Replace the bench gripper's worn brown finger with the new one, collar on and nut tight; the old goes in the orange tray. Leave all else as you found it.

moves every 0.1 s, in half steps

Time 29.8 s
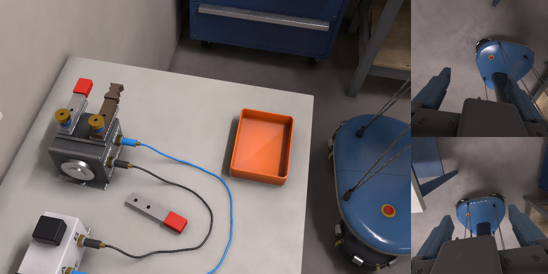C557 R557635462500600500511500599094e632600478 L612654368500600500511500599094e689605387

hold
B501503497
B502510491
B504519482
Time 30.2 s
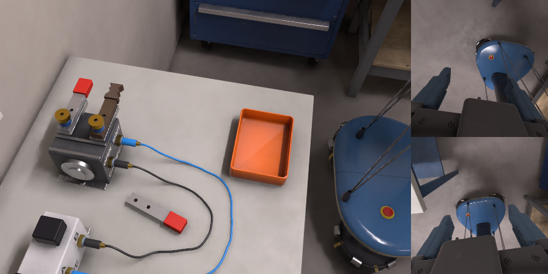C557 R557635462500600500513500599094e632600477 L610653367500600500513500599094e688605385

B507529472
B510538464
B512545457
B513550452
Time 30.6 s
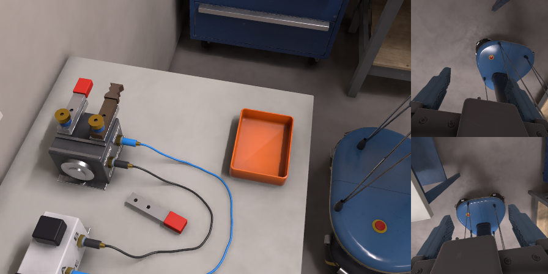C557 R555635460500600500525500597094e631600467 L596654359500600500525500597094e677605370

B515554447
B516558443
B516559442
B516559442
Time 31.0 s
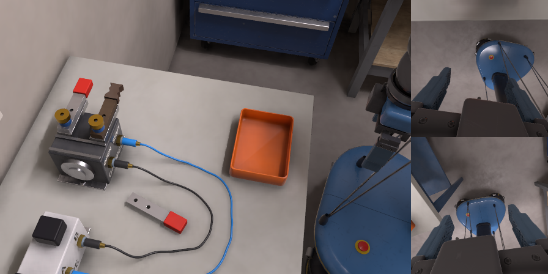C557 R551635458500600500542500591094e627600452 L574654351500600500542500591094e656605348

B516557444
B515555447
B514550452
B512543458
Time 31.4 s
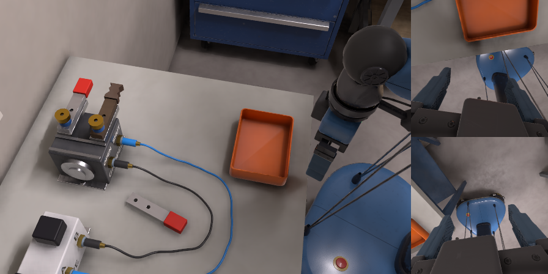C557 R546635456500600500556500583094e621600438 L552654347500600500556500583094e632605331

B509536464
B506528472
B504519482
B502510491
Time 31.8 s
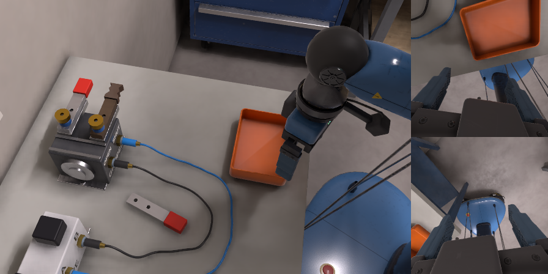C557 R544635456500600500562500579094e617600431 L542654347500600500562500579094e619605324

hold
hold
hold
hold
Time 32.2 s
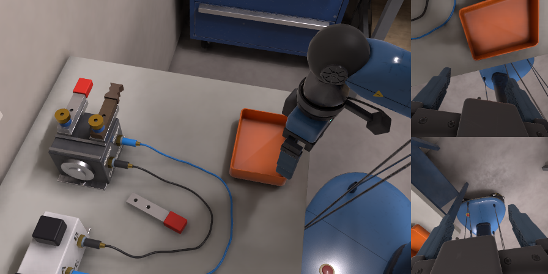C557 R545635456500600500562500579094e617600431 L543654348500600500562500579094e618605323

hold
L497496497500502500460
L491468500500512500460
L480442504500524500460
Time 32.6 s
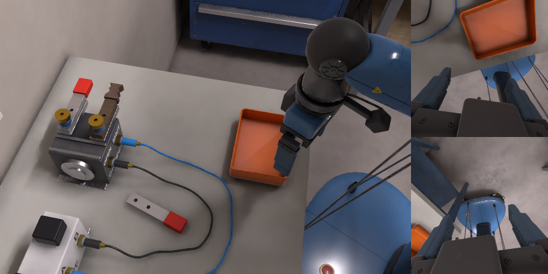C557 R545635456500600500562500579094e617600431 L541649347500600500567500574086e617606323

L458452510500530500500
L437480515500532500461
L414500519500532500500
L399508519499532498500
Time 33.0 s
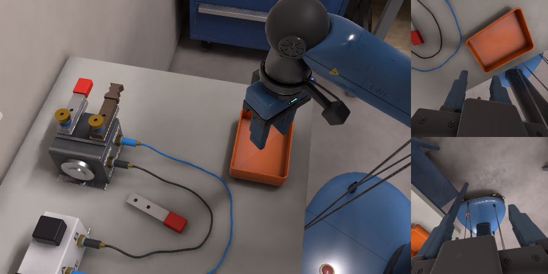C557 R545635456500600500562500579094e617600431 L525645351500600500583500555040e602609329

L395504520500532500500
L397498520500532500500
L399492519500532500500
L400484521501532502500
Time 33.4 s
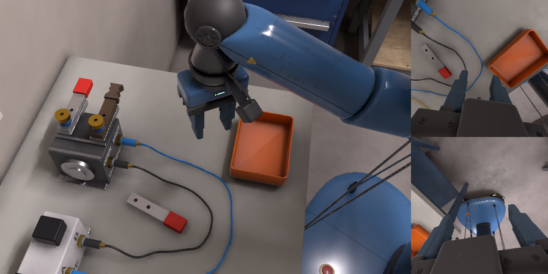C557 R545635456500600500562500579094e617600431 L504645355501600500593499536040e578609335

L398478521501532502500
L396476522501532502500
L397484520501532502500
L397494520499532503500
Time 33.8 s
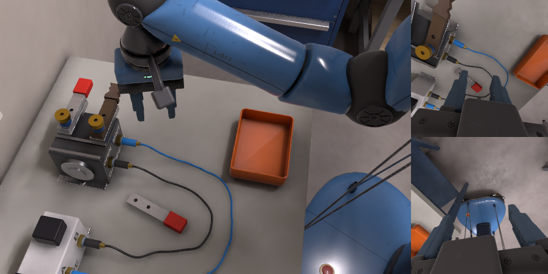C557 R545635456500600500562500579094e617600431 L478641360501600500600499508040e556603340

L397498520499532503500
L400498521501532502500
L403496519501532502500
L411496518501528502500
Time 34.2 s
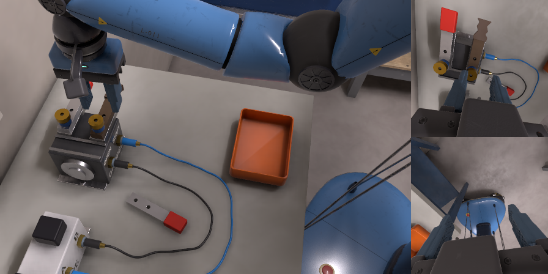C557 R545635456500600500562500579094e617600431 L459640364501600500599499486040e536591345

L448498510501516502500
hold
L502500499
hold
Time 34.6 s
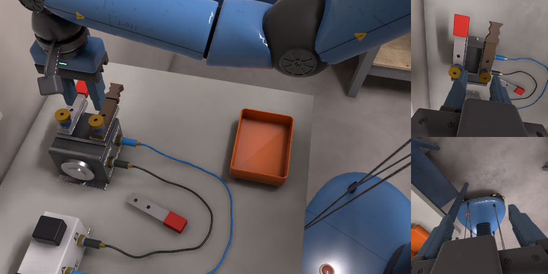C557 R545635456500600500562500579094e617600431 L452640365500600500598500479040e529586346

hold
L500500500
L503512492
L514532476
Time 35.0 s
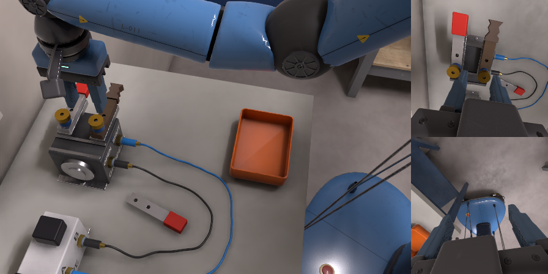C557 R545635456500600500562500579094e617600431 L452641364500600500598500479040e530586346

L517544475
L510542487
R502498499 L503530497
L500514500
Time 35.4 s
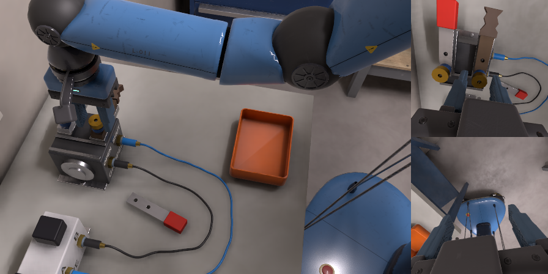C557 R545635456500600500562500579094e617600431 L454650361500600501598500479040e533589344

hold
hold
L502500499498500501460
L502500499
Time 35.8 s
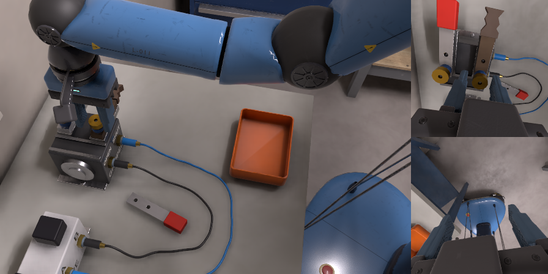C557 R545635456500600500562500579094e617600431 L454650361500600500598500479040e533589344

hold
hold
hold
hold
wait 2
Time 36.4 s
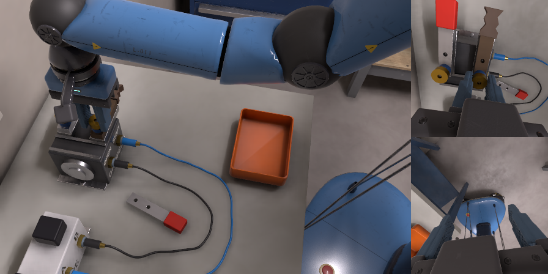C557 R545635456500600500562500579094e617600431 L454650361500600500598500479025e533589344

L498498501500454500500
L498498501500410500500
L498498501500396500500
L498498501500392500500
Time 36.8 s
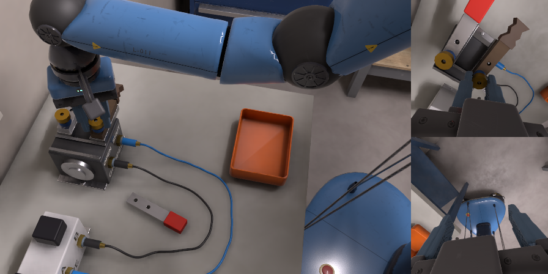C557 R545635456500600500562500579094e617600431 L455650361500600500595500532025e533589344

L498498501500392500500
L498500501500394500500
L498500501500394500500
L498500501500392500500
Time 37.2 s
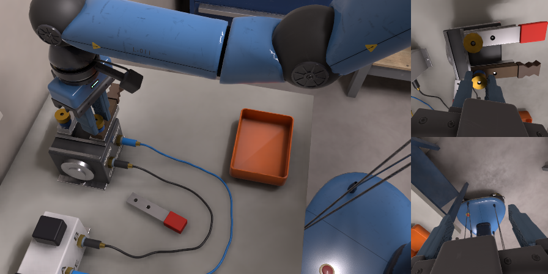C557 R545635456500600500562500579094e617600431 L455650361500600500541500591025e532589344

L497500499500392500500
L497500499500394500500
L497500499501394502500
L497500499500392500500
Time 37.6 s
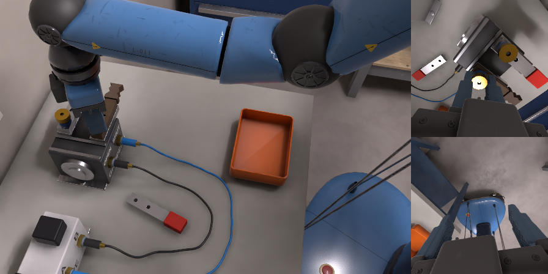C557 R545635456500600500562500579094e617600431 L455650361500600500462500592025e533589344

L497500499500392500500
L497500499498392501500
L497500499498394501500
L497500499498394501500
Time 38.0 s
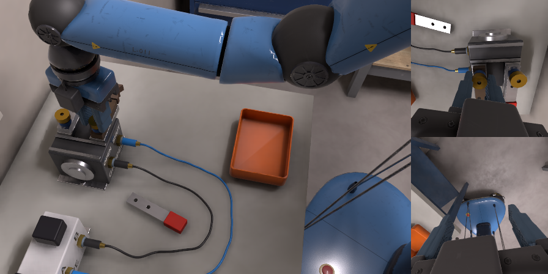C557 R545635456500600500562500579094e617600431 L455650361500600500406500535025e532589344

L497500499500392500500
L499500498500392500500
L499500498498394501500
L499500498500394500500
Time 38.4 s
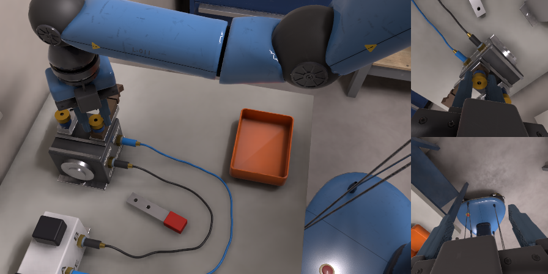C557 R545635456500600500562500579094e617600431 L454650361500600500411500455025e533589344

L499500498500394500500
L499500498500402500514
L499500498500440500508
L499500498500480500500
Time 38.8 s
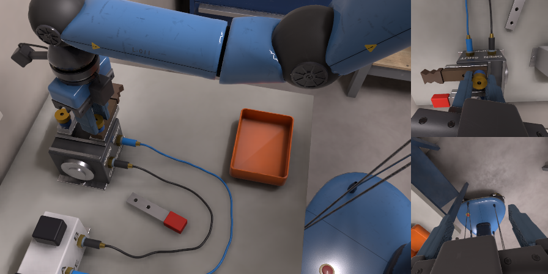C557 R545635456500600500562500579094e617600431 L454650361500600500458500409025e532589344

hold
hold
hold
L503500501500508500500
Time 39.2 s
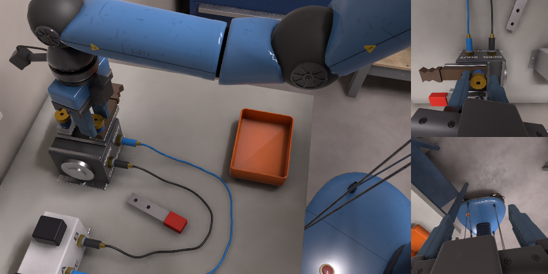C557 R545635456500600500562500579094e617600431 L454650361500600500459500409033e532589344

L503500501500546500500
L500498500500588500500
L500498500500604500500
L500500500500608500500
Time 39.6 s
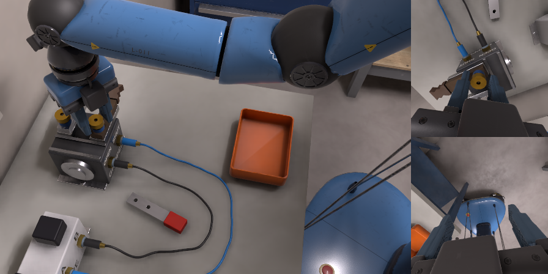C557 R545635456500600500562500579094e617600431 L454650361500600500417500444033e532589344

L500500500500608500500
L500498500500608500500
L502498499500608500500
L502500499500608500500
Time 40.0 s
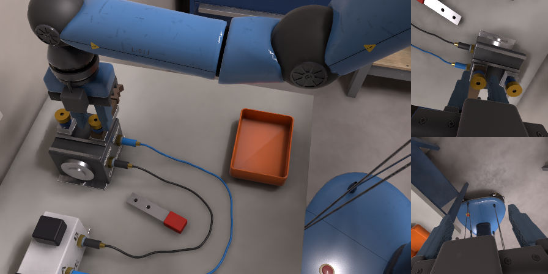C557 R545635456500600500562500579094e617600431 L454650361500600500403500525033e532589344

L500500500500608500500
L500500500500608500500
L500500500500608500500
L500500500500608500500
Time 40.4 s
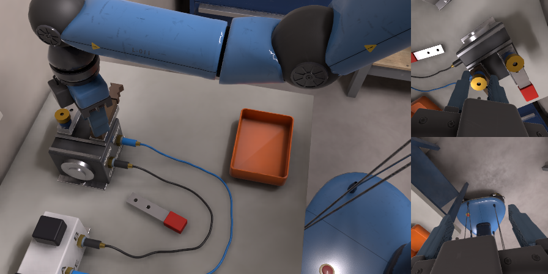C557 R545635456500600500562500579094e617600431 L454650361500600500454500589033e533589344

L500498500500608500500
L502498499500608500500
L502500499500608500500
L500500500500608500500
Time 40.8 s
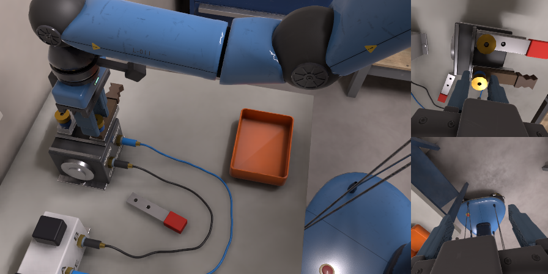C557 R545635456500600500562500579094e617600431 L454650361500600500525500597033e533589344

L500498500500608500500
L500498500500608500500
L500500500500608500500
L500500500500608500500
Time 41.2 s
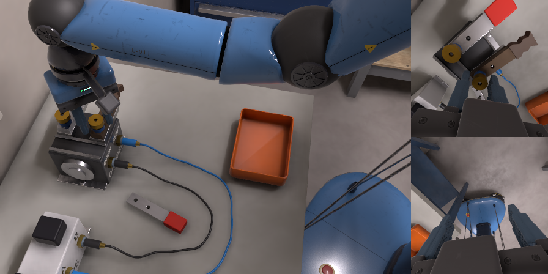C557 R545635456500600500562500579094e617600431 L454650361500600500593500537033e532589344

L502500499500608500500
L502498499500608500500
L500498500500608500500
L500500500500608500500
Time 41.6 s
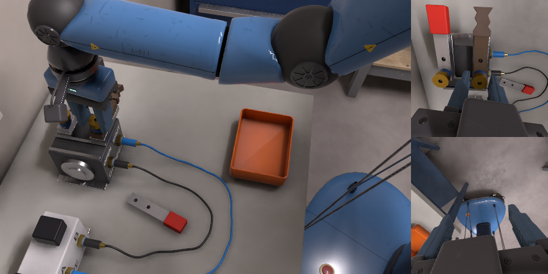C557 R545635456500600500562500579094e617600431 L454650361500600500594500465033e532589344

L500500500500608500500
L500500500501608502500
L500498500501606502500
L502498499500600500500
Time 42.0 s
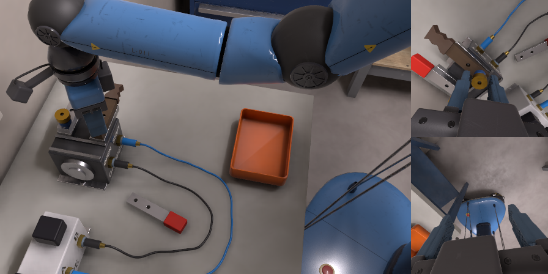C557 R545635456500600500562500579094e617600431 L454650361500600500527500404033e532589344

L502500499500562500500
L500500500500520500500
hold
L500498500500500500467
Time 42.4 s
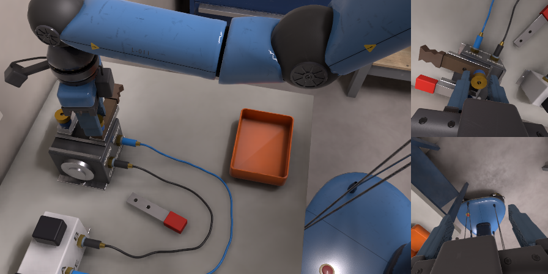C557 R545635456500600500562500579094e617600431 L454650361500600500500500400033e532589344

hold
hold
hold
L502500499
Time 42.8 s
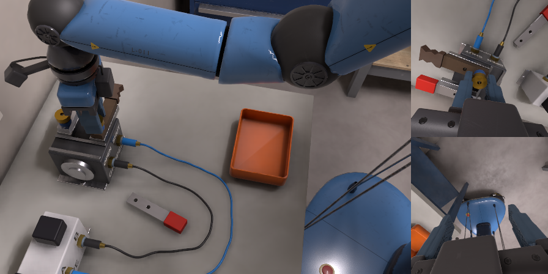C557 R545635456500600500562500579094e617600431 L454650361500600500500500400025e532589344

hold
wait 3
L502500499500452500500
L502500499500406500500
L502500499500394500500
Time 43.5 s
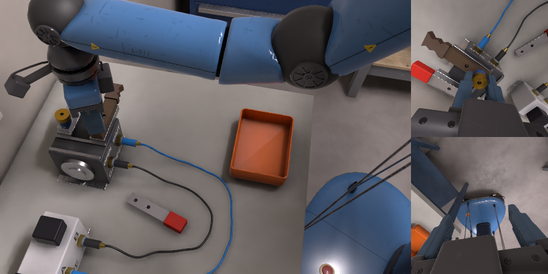C557 R545635456500600500562500579094e617600431 L454650361500600500525500403025e532589344

L500500500500392500500
L500500500500392500500
L501500502500392500500
L501500502500392500500
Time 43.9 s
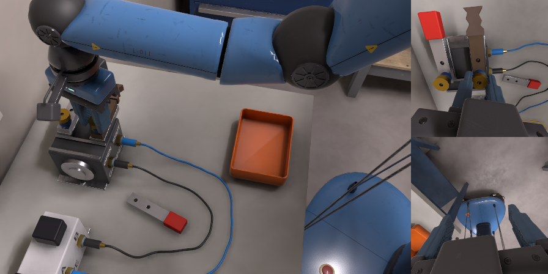C557 R545635456500600500562500579094e617600431 L454650361500600500593500463025e533589344

L501500502500392500500
L498500501500392500500
L498500501500392500500
L498500501500392500500
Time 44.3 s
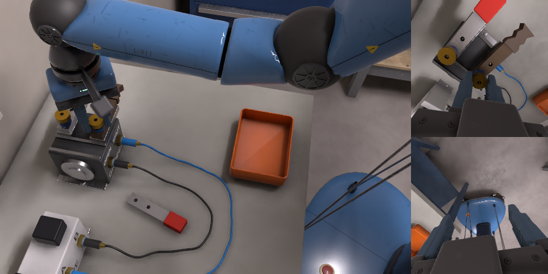C557 R545635456500600500562500579094e617600431 L455650361500600500590500544025e533589344

L498500501500392500500
L496500502500392500500
L496500502500392500500
L496502502500392500500
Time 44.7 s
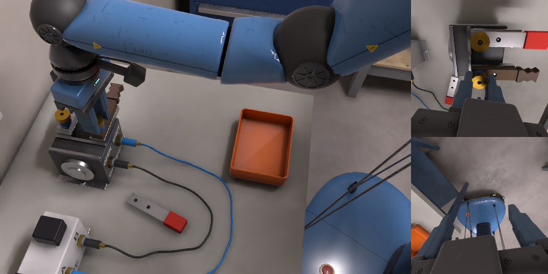C557 R545635456500600500562500579094e617600431 L455650361500600500537500593025e533589344

L496502500500392500500
L496502500500392500500
L496502500500392500500
L496502500500392500500
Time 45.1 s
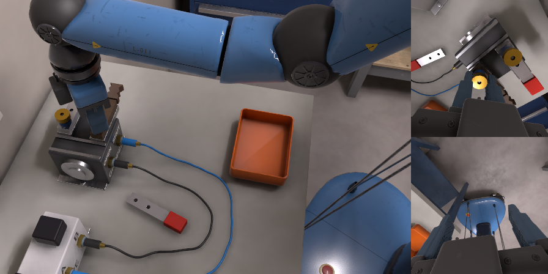C557 R545635456500600500562500579094e617600431 L455650361500600500456500590025e532589344

L497502499500392500500
L497502497500392500500
L497502497498390501500
L497502497498390501500
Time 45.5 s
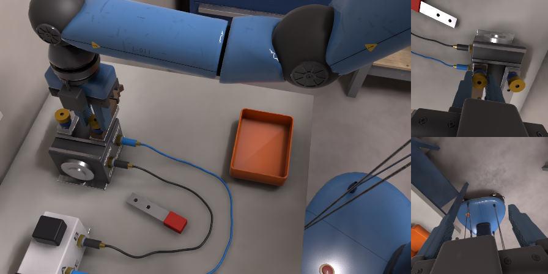C557 R545635456500600500562500579094e617600431 L455650361500600500401500517025e532589344

L498502496500392500500
L498502496500392500500
L499502498500392500500
L499502498500392500500
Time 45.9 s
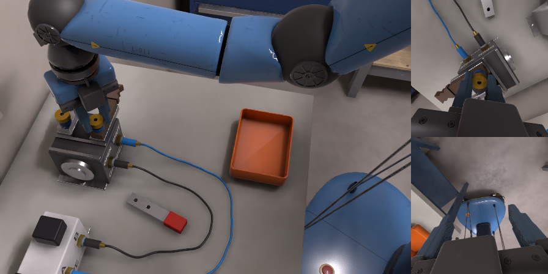C557 R545635456500600500562500579094e617600431 L454650361500600500421500438025e532589344

L501502497500400500515
L501502497500438500508
L501502497500478500500
hold
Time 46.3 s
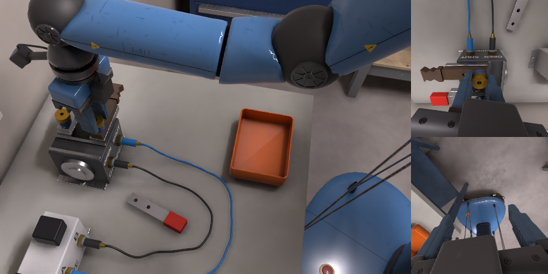C557 R545635456500600500562500579094e617600431 L454650361500600500459500409025e533589344

hold
hold
L500498500500508500500
L500498500500548500500
